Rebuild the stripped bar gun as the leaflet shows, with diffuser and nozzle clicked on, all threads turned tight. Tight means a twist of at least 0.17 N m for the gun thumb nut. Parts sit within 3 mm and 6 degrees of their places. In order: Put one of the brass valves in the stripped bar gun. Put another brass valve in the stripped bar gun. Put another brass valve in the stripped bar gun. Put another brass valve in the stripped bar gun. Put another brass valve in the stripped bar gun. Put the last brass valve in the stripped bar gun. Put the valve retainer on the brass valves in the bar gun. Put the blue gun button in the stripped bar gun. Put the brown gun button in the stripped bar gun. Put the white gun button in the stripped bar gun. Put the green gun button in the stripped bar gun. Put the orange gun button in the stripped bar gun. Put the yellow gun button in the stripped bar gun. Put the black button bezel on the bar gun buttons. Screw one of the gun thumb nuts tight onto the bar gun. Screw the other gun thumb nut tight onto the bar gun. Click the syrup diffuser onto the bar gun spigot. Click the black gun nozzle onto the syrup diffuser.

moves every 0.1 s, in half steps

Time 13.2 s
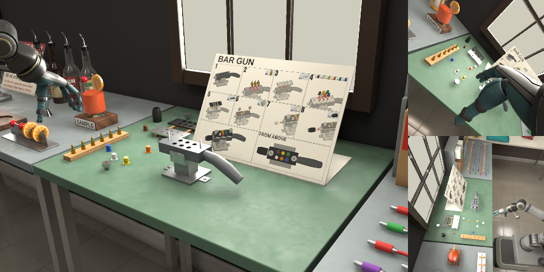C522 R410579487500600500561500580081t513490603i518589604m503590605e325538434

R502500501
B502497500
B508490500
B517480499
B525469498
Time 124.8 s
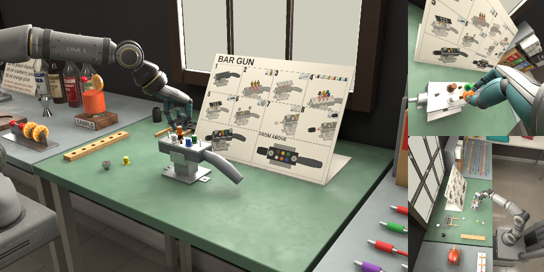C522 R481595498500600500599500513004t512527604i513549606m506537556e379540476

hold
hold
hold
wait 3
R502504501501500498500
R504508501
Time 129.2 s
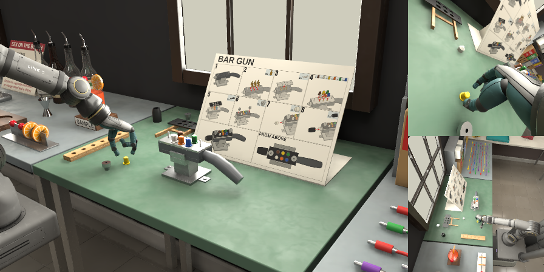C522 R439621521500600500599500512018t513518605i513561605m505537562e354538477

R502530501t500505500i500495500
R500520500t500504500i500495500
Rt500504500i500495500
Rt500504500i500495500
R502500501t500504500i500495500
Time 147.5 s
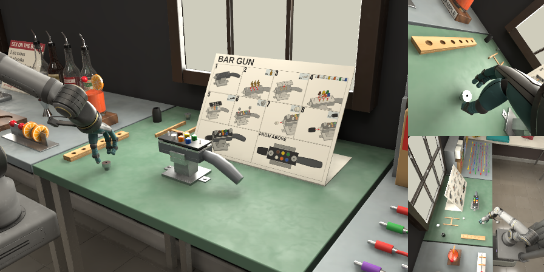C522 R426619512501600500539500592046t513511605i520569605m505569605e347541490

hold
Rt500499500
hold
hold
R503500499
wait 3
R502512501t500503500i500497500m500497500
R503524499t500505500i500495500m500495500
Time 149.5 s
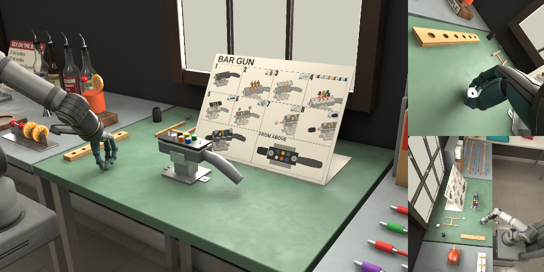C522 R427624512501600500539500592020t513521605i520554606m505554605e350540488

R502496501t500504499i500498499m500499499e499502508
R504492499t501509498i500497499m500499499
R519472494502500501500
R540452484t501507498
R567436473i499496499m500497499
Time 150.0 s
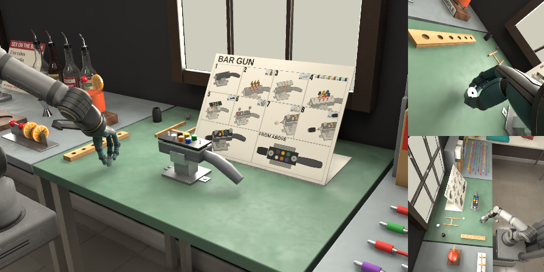C522 R430619510500600501539499592018t513523604i521554606m505554605e351540488

R588430463502498501500t500505499
R600430457t500506499
R606430453t501507498i499495498
R609432452t501508498m500497498
R609434452501500498500
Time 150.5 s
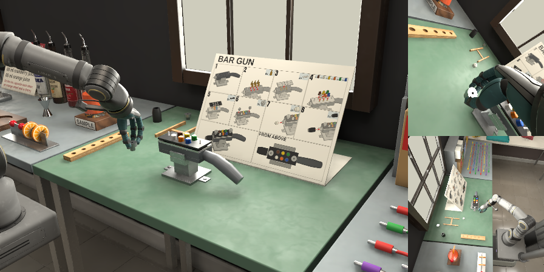C522 R451605502500600501538499593018t513523604i520553605m505554605e366538477

R612438455
R614440460501498498500m500497499
R620446467e609540429
R623454472500498500500
R628466476498498499500
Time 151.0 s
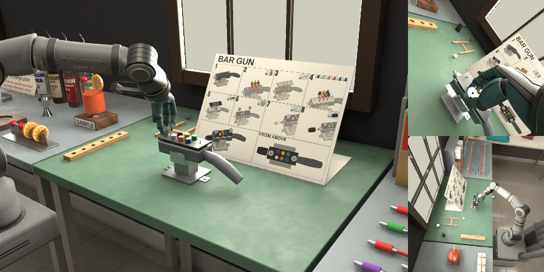C522 R475593494500600502536499593018t513523604i520553605m505554605e388544463

R626480481
R610502489496498499500
R585520494
R551522499
hold
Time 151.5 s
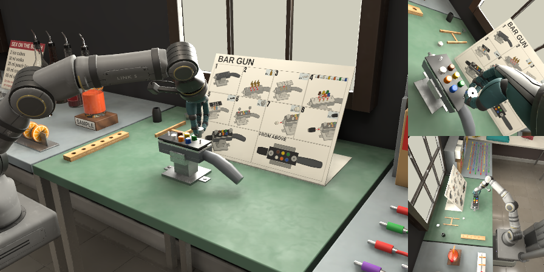C522 R493595492499600500535500594018t513523604i520553605m505554605e409559461

hold
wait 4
R499498502
R497498501
hold
hold
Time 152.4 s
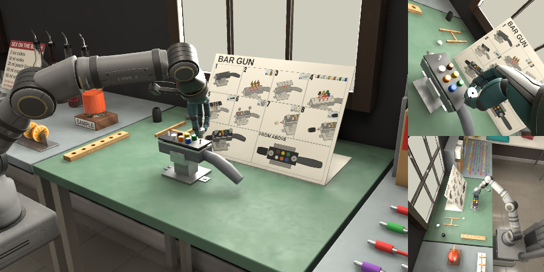C522 R493595492500600500535500594018t513523604i520553605m505554605e410560461

hold
R501504503501500503500
R501508503503500503500
R501512503
R499512502
R499514502
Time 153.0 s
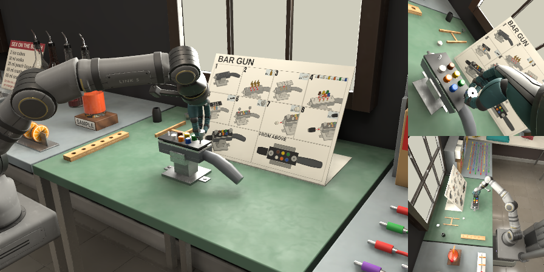C522 R493597492499600501535499594018t513523604i520553605m505554605e410560461

R499514502
hold
R500504500
hold
hold
R494498487t501504499i500498500m500499500
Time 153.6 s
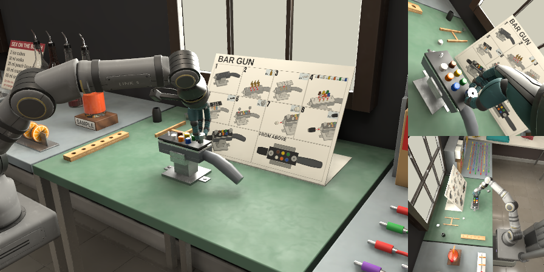C522 R493598492499600502535499594018t513523604i520553605m505553605e410560461

R494494475t500499500i500499500m500499500
R510494461498500499500i500501500m500501500
R531496460t500497500i499500499m500499499
R547498498497500497500t500496500m500498498
R546500544t500496500i498492498m500500499
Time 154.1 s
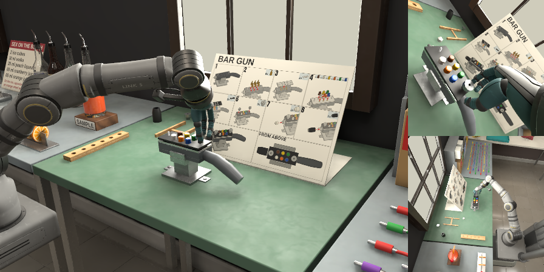C522 R497598488499600501535499594026t513521604i521564606m505556605e414565461

R508500560i498494498m500503500
R468500548i500501500m500503500
R441498534i500503500m500503500
R433500527
R434500493t509502501
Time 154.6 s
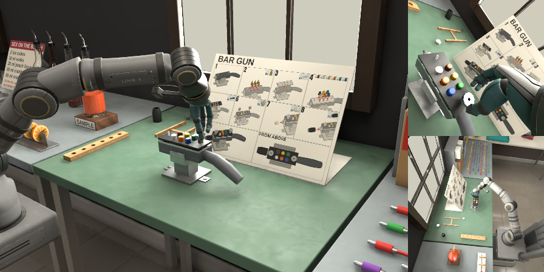C522 R493598496500600500535500594037t504510604i520560605m505560605e409559462

R446500455t512509500
R490500439t505507500
R531500456t500502500i500500501
R560500469
R570502470
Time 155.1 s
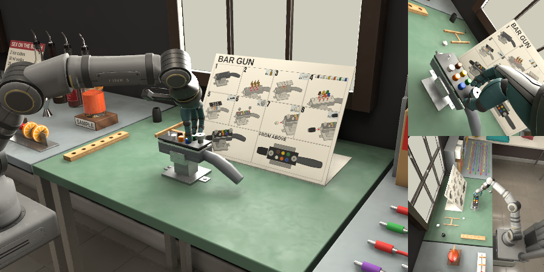C522 R489597490500600501534499594032t514519604i520560605m506566606e407558459

R564504504m499492499
R549504547i498493499
R512502562i498493499m500499500
R472500547i500499499
R444498531m500501500
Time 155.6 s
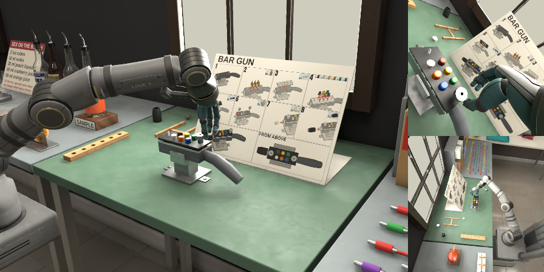C522 R498598495500600500535500594029t512518604i520559605m505560605e415566464

R434500529i500501500
R434500502t508502500
R442500460t512508500
R481498440t506508499
R524498451t501502500
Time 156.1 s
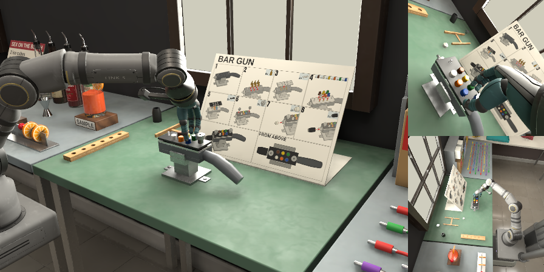C522 R487598491501600500535499594030t514518604i520561605m505560605e403554460

R556500467t498500500
R570502466
R565504496m499492499
R555504541
R517502564i499492499m500499500
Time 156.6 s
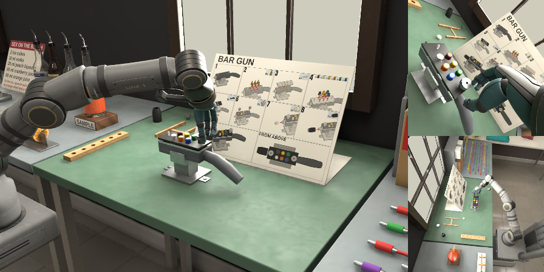C522 R498598489500600501535499594030t513518604i520562605m506560605e416567463

R477500551i500498500
R447498534
R435500532
R434500506t507501501e434438476
R439500463t512508501
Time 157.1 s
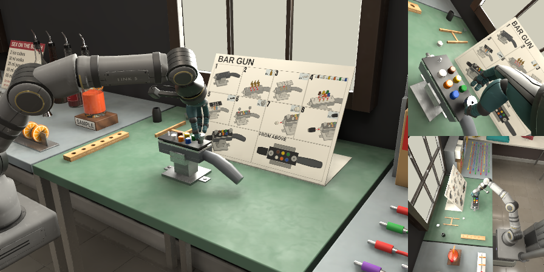C522 R491598497500600500535500594037t508510604i520560605m505560605e407557462

R477500441t509510500
R520500450t502503500
R553500466t499500500
R568500465t497499500
R565502491
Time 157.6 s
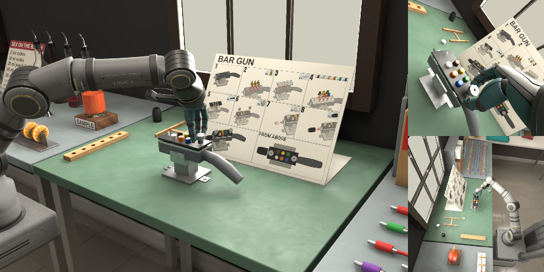C522 R493598489500600501534499594035t514518605i521566606m506566606e410560459

R557504537m499493498
R524502562i498491499m500498500
R483500553i499497500
R449500535m500501500
R435500532i500501500
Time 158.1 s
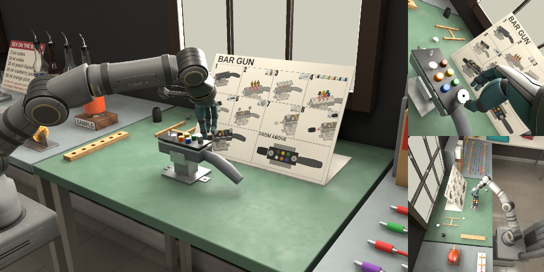C522 R498598495500600500535500594029t510518605i520560605m505560605e413563463

R433500510t506501500
R437500469t512507500
R472500441t509510499
R517500447t502503500
R551500465t499500500
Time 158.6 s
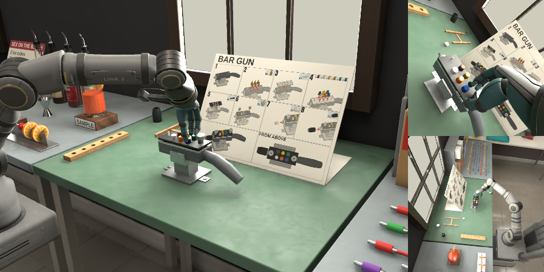C522 R488598490500600501534499594030t515519604i520561605m506562605e404555459

R568500465
R566502488m498493499
R558504534t499500500m499493499
R527502561i499491499m500498500
R486500557i500497500
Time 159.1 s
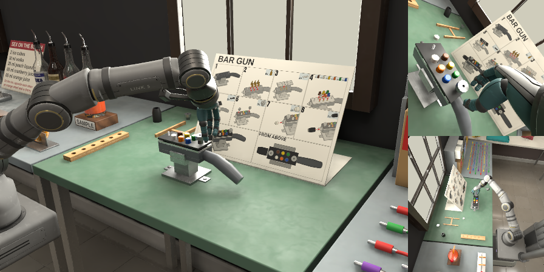C522 R499598492500600501535499594030t513518604i520561605m505560605e417568464

R453498536m500501500
R435500532i500501500
R441500534
R457500531t512506501
Rt510512500
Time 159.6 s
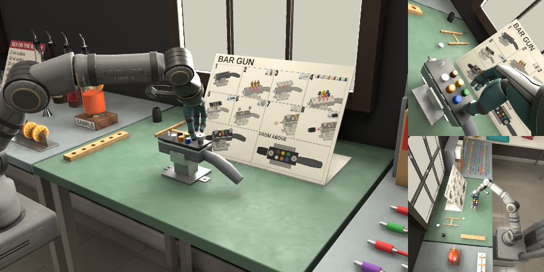C522 R490598499500600500535500594034t511514605i520561605m505561605e406556463

Rt503505500
Rt499501500
hold
R498500493
R486500461
R479500429
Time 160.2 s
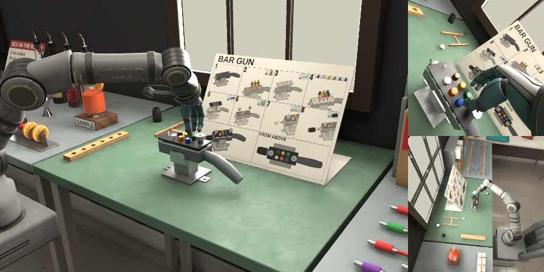C522 R489598498500600500535500594029t513519605i520561605m505561605e405555462

R500498430
R533498455
R558500468
R570502470
R564504506m499492499
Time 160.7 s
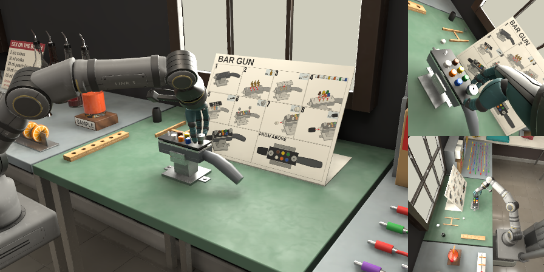C522 R494598488500600501534499594035t513519605i522568606m506564606e410561460

R551504548i498492499m500495499
R509502563i499492499m500499500
R470500549i500498500
R441498534
R432500529i500501500
